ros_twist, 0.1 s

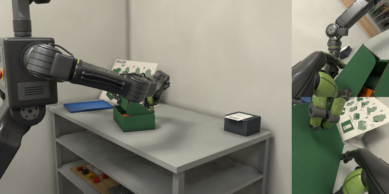R 597 14 63, 4 14 -99, 30 94 15, 96, tips 15 -9 124, 24 102 125, 7 102 125, -10 40 66, -22 39 59. L 480 60 140, 36 -39 -85, -51 68 -52, 50, tips 18 -17 124, 23 -83 125, 6 -82 125, -10 -41 63, -21 -40 57. Base. Camera -220 -1234 442, 53 83 -20, 84 -54 0

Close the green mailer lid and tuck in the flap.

right_twist: {linear: {x: -0.004, y: 0.002, z: 0.000}, angular: {x: 0.03, y: -0.02, z: 0.02}}
right_gripper: {position: 0.095}
right_thumb: {thumb_x: 0.000, thumb_y: 0.000, thumb_z: 0.000}
right_index: {index_x: 0.000, index_y: 0.000, index_z: 0.000}
right_middle: {middle_x: 0.000, middle_y: 0.000, middle_z: 0.000}
right_ring: {ring_x: 0.000, ring_y: 0.000, ring_z: 0.000}
right_little: {little_x: 0.000, little_y: 0.000, little_z: 0.000}
left_twist: {linear: {x: 0.007, y: 0.000, z: -0.003}, angular: {x: 0.00, y: -0.03, z: 0.00}}
left_gripper: {position: 0.049}
left_thumb: {thumb_x: 0.000, thumb_y: 0.000, thumb_z: 0.000}
left_index: {index_x: 0.000, index_y: 0.000, index_z: 0.000}
left_middle: {middle_x: 0.000, middle_y: 0.000, middle_z: 0.000}
left_ring: {ring_x: 0.000, ring_y: 0.000, ring_z: 0.000}
left_little: {little_x: 0.000, little_y: 0.000, little_z: 0.000}
cmd_vel: {linear: {x: 0.000, y: 0.000}, angular: {z: 0.00}}
